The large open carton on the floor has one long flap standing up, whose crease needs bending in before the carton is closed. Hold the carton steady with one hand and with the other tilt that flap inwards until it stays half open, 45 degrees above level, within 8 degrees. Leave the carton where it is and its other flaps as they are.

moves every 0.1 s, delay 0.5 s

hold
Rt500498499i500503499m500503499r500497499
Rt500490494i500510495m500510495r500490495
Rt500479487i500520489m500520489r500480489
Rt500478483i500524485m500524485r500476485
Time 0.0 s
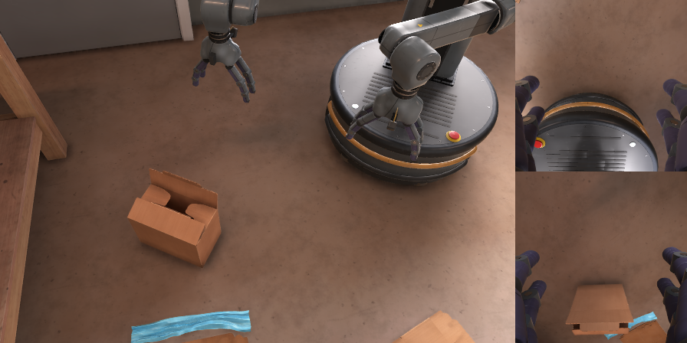C555 R477715485500600500591500459151t522413676i522587676m478587676r478413676e520595569 L588707423500600500409500541151t522588676i522412676m478412676r478588676e676638484

Rt500483486i500519487m500519487r500481487
hold
Rt500498498
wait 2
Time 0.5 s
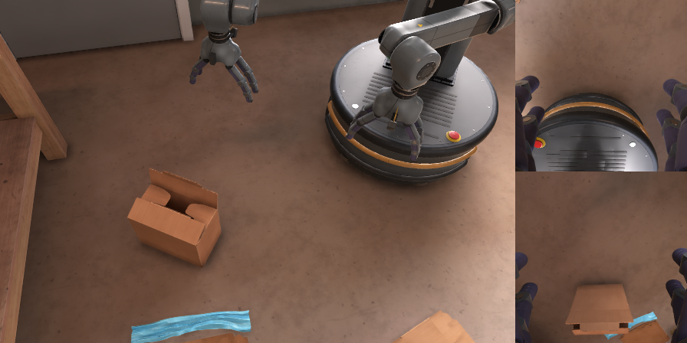C555 R477715485500600500591500459151t522397667i522601669m478601669r478399669e520595569 L588707423500600500409500541151t522588676i522412676m478412676r478588676e676638484

R500503500 L500503500
R500509500e500509500 L500509500e500509500
R500515500e500516501 L500516500e500518500
R500517500e499518501 L500517500e500520500
R500511500e499512500 L500511500e500513500
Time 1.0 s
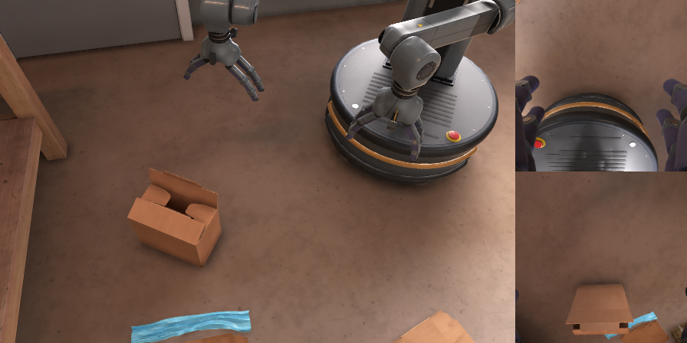C555 R477715485500600500591500459151t522386656i522615659m478615659r478385659e520595569 L588707423500600500409500541151t522588676i522412676m478412676r478588676e676638484

hold
R500500500
hold
hold
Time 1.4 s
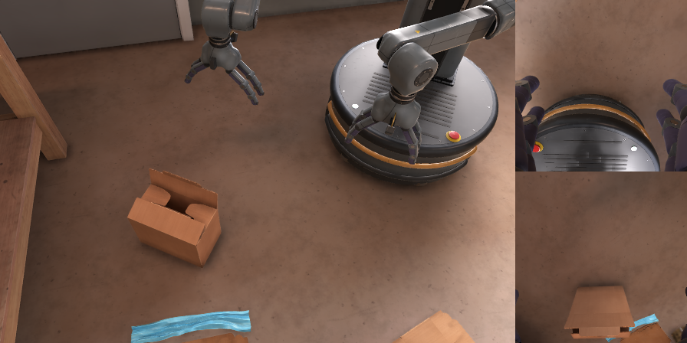C555 R477720485500600500591500459151t522386656i522615659m478615659r478385659e520599569 L588712423500600500409500541151t522588676i522412676m478412676r478588676e676642484

hold
Re497497499
Re491489497
Re487483495
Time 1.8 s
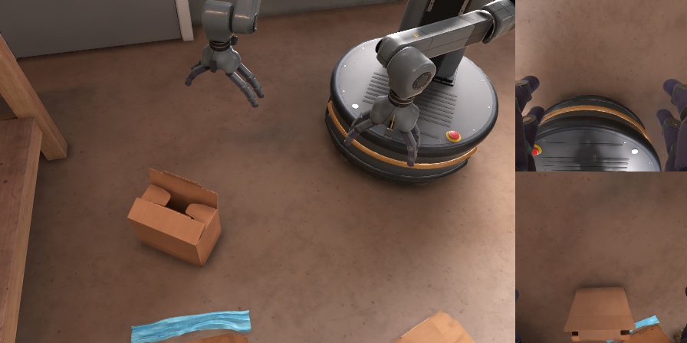C555 R477722485500600500591500459151t522386656i522615659m478615659r478385659e520602569 L588714423500600500409500541151t522588676i522412676m478412676r478588676e676645484

Re486481493
Re486482492
Re487483492
R501500500e489484493
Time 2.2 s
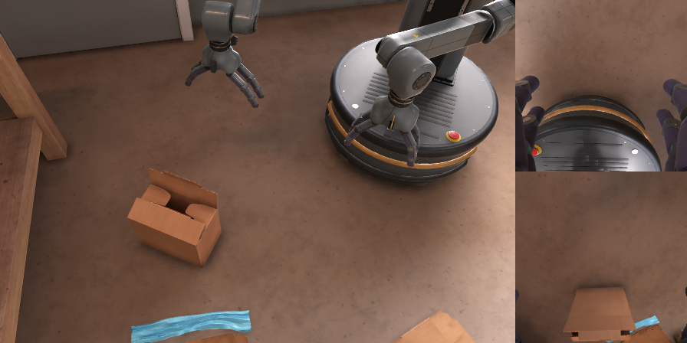C555 R477722485500600500591500458151t522386656i522615659m478615659r478385659e519601569 L588714423500600500409500541151t522588676i522412676m478412676r478588676e676645484

Re490486492
Re492487493
Re493488494
Re493489493
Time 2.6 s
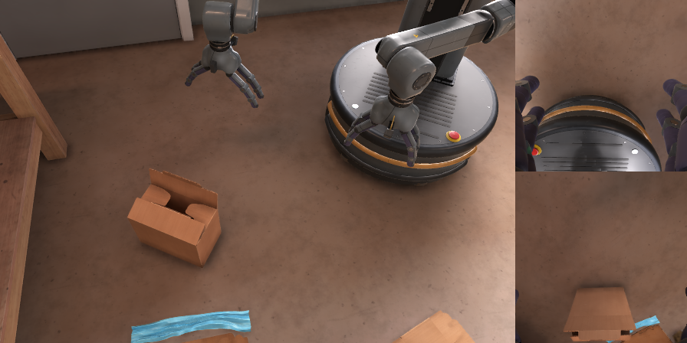C555 R477722485500600500591500458151t522386656i522615659m478615659r478385659e513594566 L588714423500600500409500541151t522588676i522412676m478412676r478588676e676645484

Re494490494
Re495490495
hold
Re496493495
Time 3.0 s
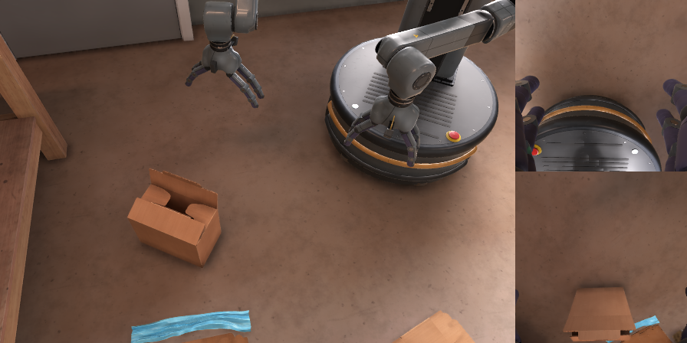C555 R477722485500600500591500459151t522386656i522615659m478615659r478385659e509588563 L588714423500600500409500541151t522588676i522412676m478412676r478588676e676645484

hold
Re496493495
R495498498499499501500 L496499498499501501500
R484494491497498504500 L487496495497502503500
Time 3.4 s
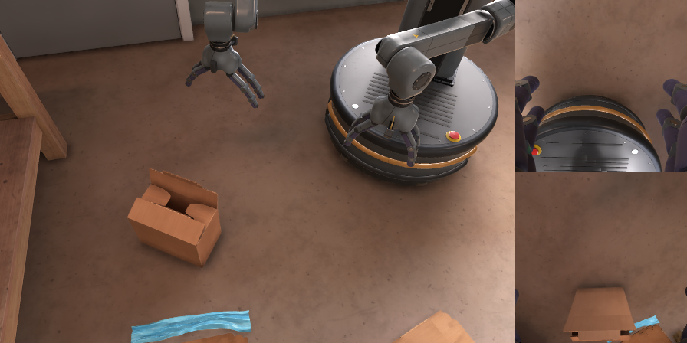C555 R477722485500600500591500459151t522386656i522615659m478615659r478385659e506583560 L588714423500600500409500541151t522588676i522412676m478412676r478588676e676645484

R474491485496496506500 L477493492494503505500e498499489
R464486478494494509500 L469491490492505507500e501499480
R459483475493494511500 L465489489492506508500e498499481
R459481473493494511500 L464487489492506508500e492499487
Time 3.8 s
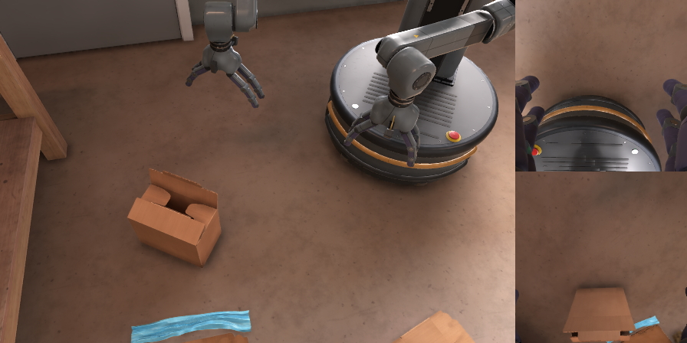C555 R477722485500600500591500459151t522386656i522615659m478615659r478385659e505581558 L588714423500600500409500542151t522588676i522412676m478412676r478588676e676645484

R459480473493493511500 L463485490491506508500e490498491
R460479473493493512500 L463485490491505508500e492497489
R461477473492494512500 L464484491491505508500e494497485
R462476473492494511500 L465484492491506508500e494497483
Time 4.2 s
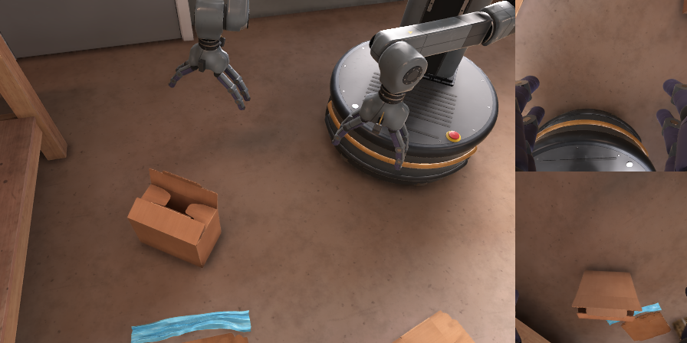C555 R464718478489599492593507465151t522386656i522615659m478615659r478385659e504581557 L576711419492599491412497547151t522588676i522412676m478412676r478588676e676645479

R463475472493494511500 L465483492492506508500e494496482
R464474472493493511500 L464481493492506509500e494495480
R465473473492493511500 L465481493492506509500e494494478
R466471472492494512500 L466480494492505508500e493493478
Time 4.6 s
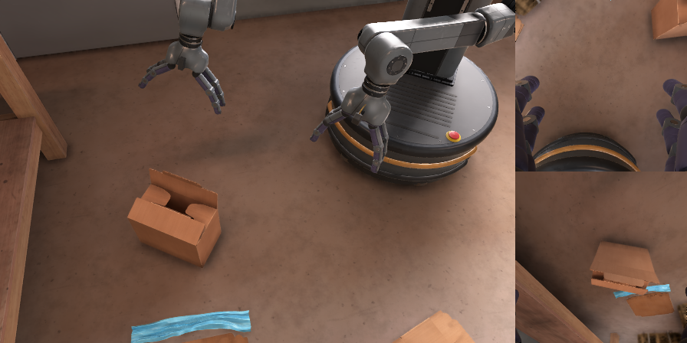C555 R445709465474595481594520473151t522386656i522615659m478615659r478385659e504582555 L560704414480596479417494555151t522588676i522412676m478412676r478588676e671644473

R466470472492494512500 L466479495492505508500e491493481
R467470473493494511500 L465479496492506508500e490492484
R469468473493493511500 L466479497492506508500e489492485
R470467472492493512500 L467477498492505508500e488492489
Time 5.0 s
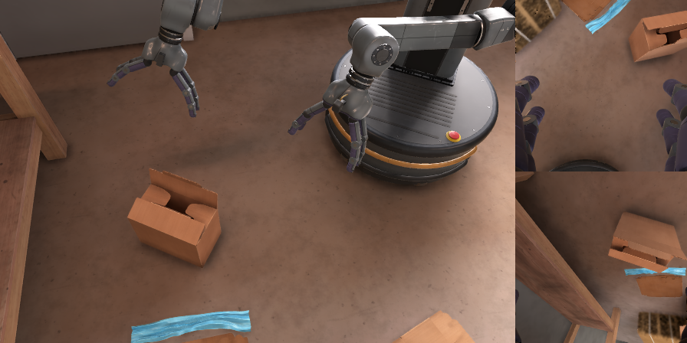C555 R429697453463587468593532480151t522386656i522615659m478615659r478385659e504585553 L544696411467589470423492563151t522588676i522412676m478412676r478588676e668642465

R471466472492494512500 L468477498492505507500e488491488
R472465473492494511500 L467476499492506507500e487490488
R473463473492493511500 L467476500492506508500e487491491
R474463473492493512500 L468475501492505508500e487489489
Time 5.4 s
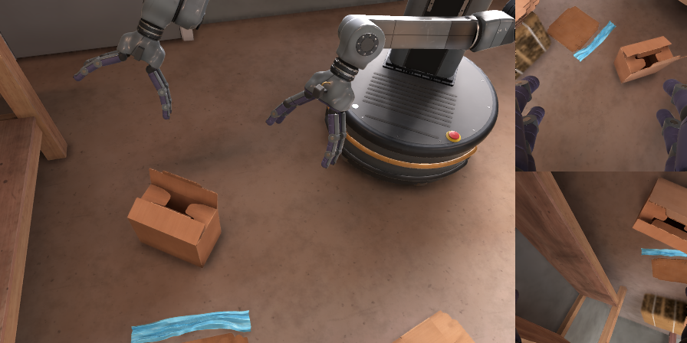C555 R414684440453576455588545484151t522386656i522615659m478615659r478385659e504588549 L528687408455581463429492570151t522588676i522412676m478412676r478588676e663639457

R476462473492493512500 L469474501492505508500e487489489
R477461473492493512500 L469474502492506508500e487488489
R477459474492494512500 L470474503492506507500e486487491
R479459475492494512500 L471474503492505507500e485486490
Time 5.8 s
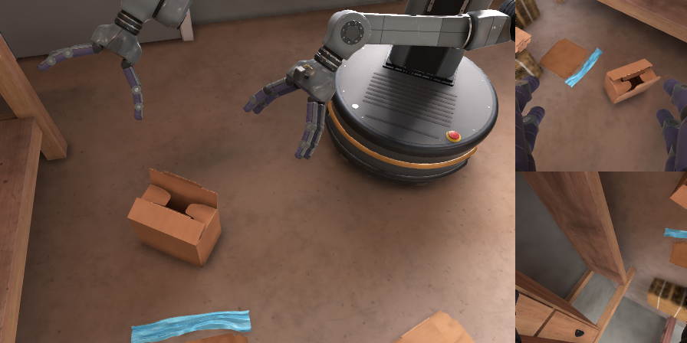C555 R401668428447562442581558487151t522386656i522615659m478615659r478385659e504591543 L513676408443571458436494576151t522588676i522412676m478412676r478588676e657634451

R482463478493494510500 L474476504493505507500e487486490
R487470484494495508500e498491477 L480482503495504505500e490489491
R492480490496497506500 L488488502497503503500e494493495
R498495496 L495494501
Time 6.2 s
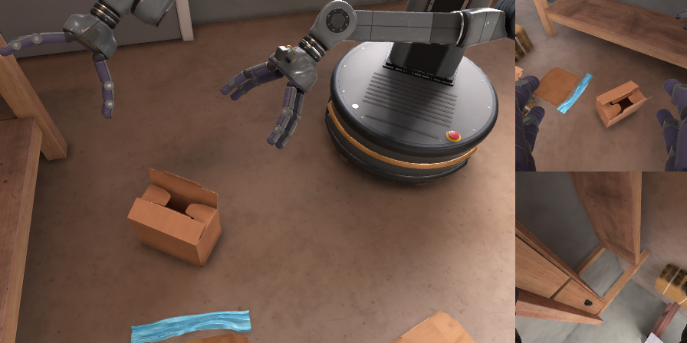C555 R390651416444544430570570488151t522386656i522615659m478615659r478385659e503591534 L499665408433558455442497582151t522588676i522412676m478412676r478588676e651629447

L499498501500500501500
hold
R500500500 L501500500
hold
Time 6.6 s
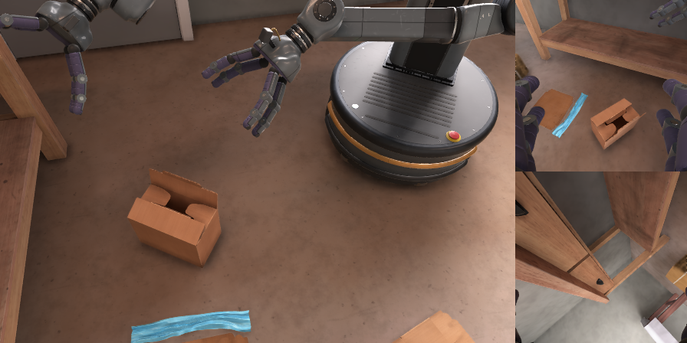C555 R383636407445530422561578487151t522386656i522615659m478615659r478385659e501586523 L488655410425548454448500585151t522588676i522412676m478412676r478588676e645623443

hold
L500501500
R500502501 L500503500
R500506500e500506500 L500506500e501506499
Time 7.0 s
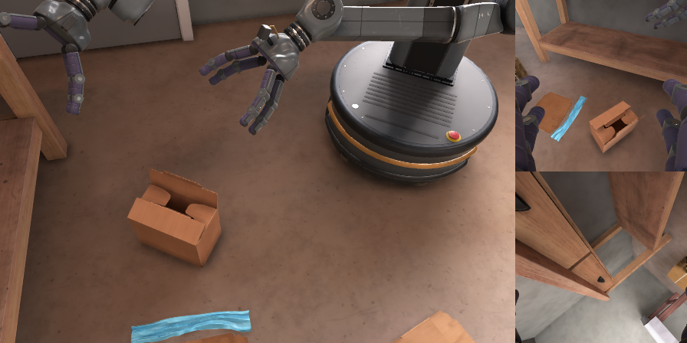C555 R383635406445528422560579486151t522386656i522615659m478615659r478385659e502586522 L487654410425547454448500585151t522588676i522412676m478412676r478588676e644623443

R501510500e500511501 L501510500e501511498
R500513500e500514501 L501513500e501515499
R500515500e500515500 L500514500e500516500
R501518500e500518499 L500518500e500519500
R500521500e500521499 L500521500e500520500
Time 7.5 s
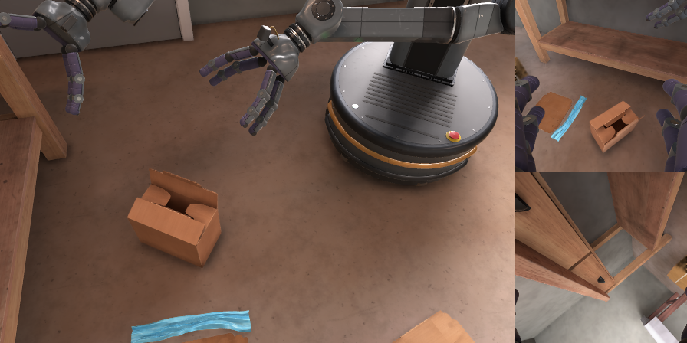C555 R383635406445529422560579486151t522386656i522615659m478615659r478385659e502587522 L487655410425547454448500585151t522588676i522412676m478412676r478588676e644623443

R500524500e501523498 L500524500e500522501
R500525500e501523497 L500525500e500522502
R500521500e500521499 L500522500e500521501
R500520500e500521499 L500521500e500521500
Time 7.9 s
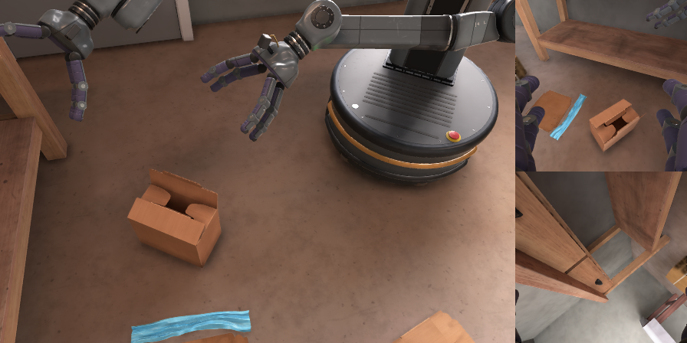C555 R383641406445529422560579487151t522386656i522615659m478615659r478385659e502592522 L487661410425547454448500585151t522588676i522412676m478412676r478588676e644629443

R501519500e500521500 L501520500e500521499
R501520500e500520500 L501520500e501520499
R500520500e500520499 L500520500e500520500
R500520500e500520499 L500521500e500521500
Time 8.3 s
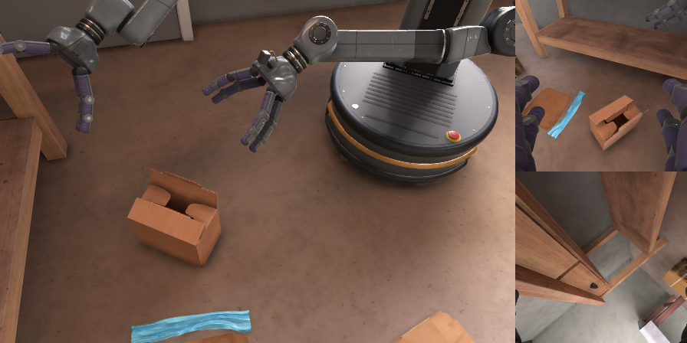C555 R383652406445529422560579487151t522386656i522615659m478615659r478385659e502602521 L487671410425547454448500585151t522588676i522412676m478412676r478588676e644638443

R500519500e500520500 L500520500e500521500
R500519500e500520500 L500520500e500521500
R500519500e500521500 L500519500e500521500
R501521500e500521500 L500521500e501521500
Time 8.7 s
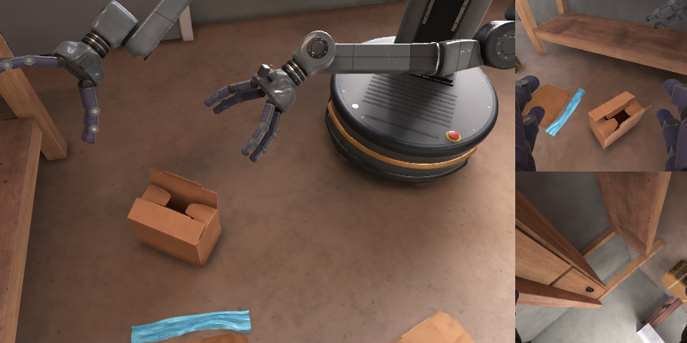C555 R383661406445529422560579486151t522386656i522615659m478615659r478385659e502611521 L487680410425547454448500585151t522588676i522412676m478412676r478588676e644647443

R501521500e500520500 L500520500e501520500
R500519500e500520499 L501519500e501520500
R500518500e500520499 L501519500e501520500
R500519500e500520500 L500520500e500520500
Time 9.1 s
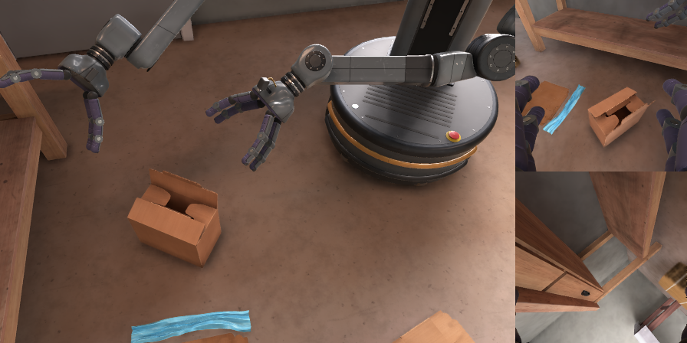C555 R383670406445529422560579486151t522386656i522615659m478615659r478385659e502620521 L487689410425547454448500585151t522588676i522412676m478412676r478588676e644656443

R501520500e500520500 L500519500e500520499
R500519500e500520500 L500519500e500520499
R500518500e500520500 L500519500e500520500
R500519500e500519500 L500519500e500521500
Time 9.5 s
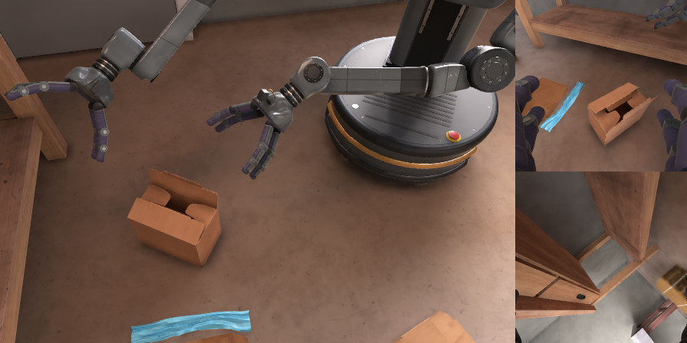C555 R383679406445529422560579486151t522386656i522615659m478615659r478385659e502629521 L487698410425547454448500585151t522588676i522412676m478412676r478588676e644665444

R500521500e500520500 L500520500e500521500
R500520500e500521500 L500521500e500521500
R501521500e500522500 L500522500e500521500
R501520500e500521500 L500520500e501521500
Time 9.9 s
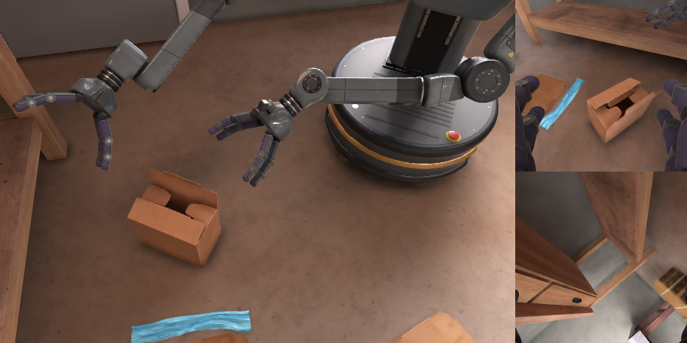C555 R383687406445529422560579486151t522386656i522615659m478615659r478385659e502638521 L487707410425547454448500585151t522588676i522412676m478412676r478588676e644673443

R500520500e500520499 L501520500e501521500
R500519500e500519499 L501519500e501520500
R500518500e500519500 L500518500e500519500
R500519500e500520500 L500519500e500519500
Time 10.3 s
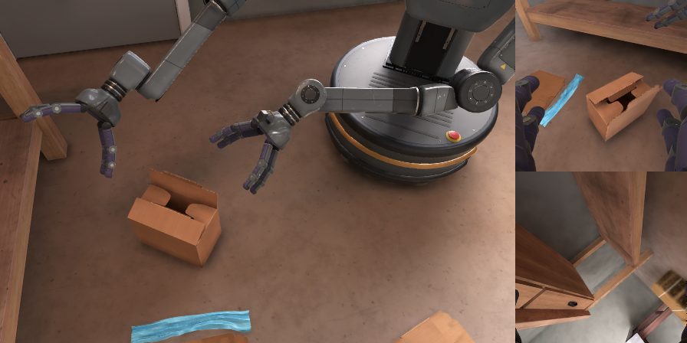C555 R383696406445529422560579486151t522386656i522615659m478615659r478385659e502647521 L487716410425547454448500585151t522588676i522412676m478412676r478588676e644682443

R500520500e500520500 L500520500e500520500
R501520500e500520500 L500520500e500520500
R500518500e500519500 L500519500e500520500
R500519500e500520500 L500519500e500520500
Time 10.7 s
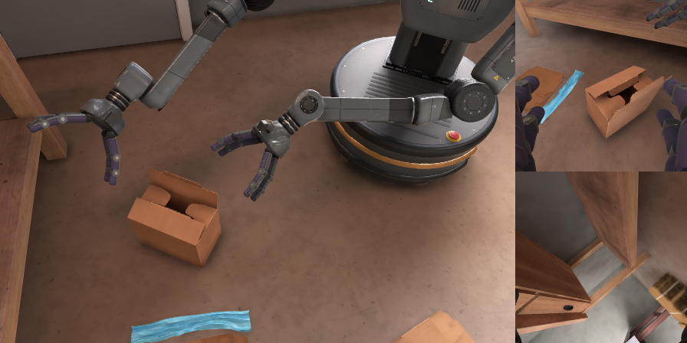C555 R383705406445529422560579487151t522386656i522615659m478615659r478385659e502656521 L487725410425547454448500585151t522588676i522412676m478412676r478588676e644691443

R500519500e500520500 L500520500e500521499
R500520500e500521500 L500520500e500521499
R500520500e500521500 L500521500e500521500
R501521500e500521500 L500521500e500521500
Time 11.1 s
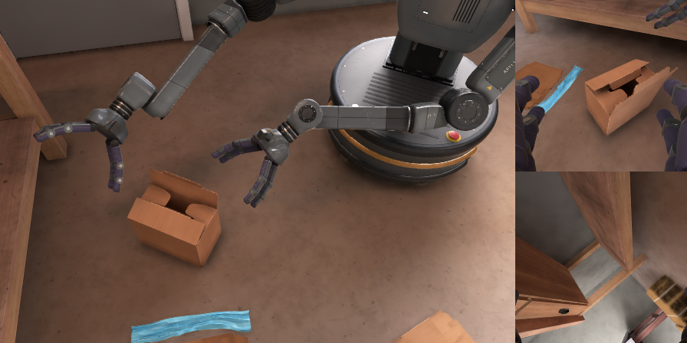C555 R383714406445529422560579487151t522386656i522615659m478615659r478385659e502664521 L487734410425547454448500585151t522588676i522412676m478412676r478588676e644700443

R500520500e500520500 L500520500e501521500
R500517501e499519501 L500517500e501521499
R500514500e499518503 L500514500e501520498
R500511500e499514502 L500511500e501515498
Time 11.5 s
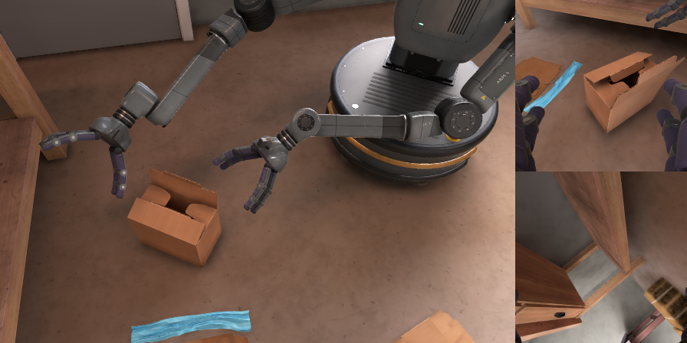C555 R383723406445529422560579486151t522386656i522615659m478615659r478385659e502673521 L487742410425547454448500585151t522588676i522412676m478412676r478588676e644709443

R500507500e500508500 L500508500e500509499
R500503500e500504499 L500503500e500504500
hold
hold
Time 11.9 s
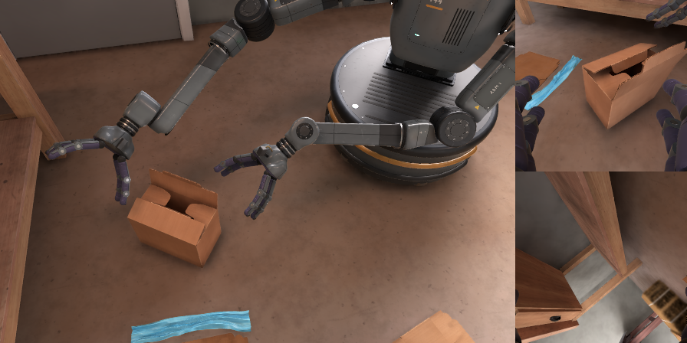C555 R383731406445529421560579487151t522386656i522615659m478615659r478385659e502682521 L487751410425547454448500585151t522588676i522412676m478412676r478588676e644718443

hold
hold
R501509497 L498501491
R502518493 L495502482
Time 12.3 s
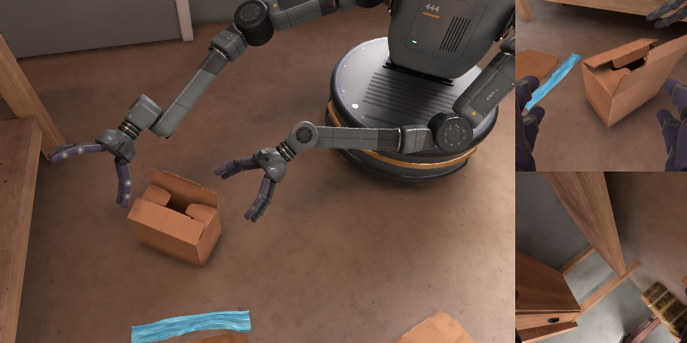C555 R383735406445528422560579486151t522386656i522615659m478615659r478385659e501686522 L487754410425547454448500585151t522588676i522412676m478412676r478588676e644723443

R505525492 L492502477e491487491
R507525493 L492501476e490485490
R506522496 L493501479e491488494
R505517497 L494501485e493490494
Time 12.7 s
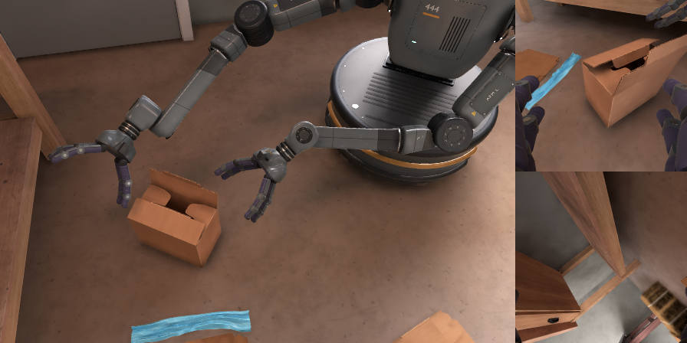C555 R383735406445528422560579486151t522386656i522615659m478615659r478385659e501686522 L487755410425547454448500585151t522588676i522412676m478412676r478588676e644723443

R504511498 L496500490e495492495
R504507498 L498499492
R502503499
Rt500500499i500502499 L500500499
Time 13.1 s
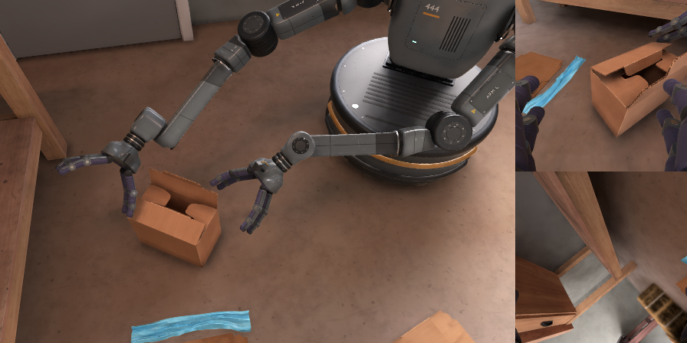C555 R385746403445529421560579487151t522386656i522615659m478615659r478385659e504691516 L484755400425547454448500585151t522588676i522412676m478412676r478588676e640718440

Rm500502499
Ri500503498
hold
Rm500503498 Le500495494
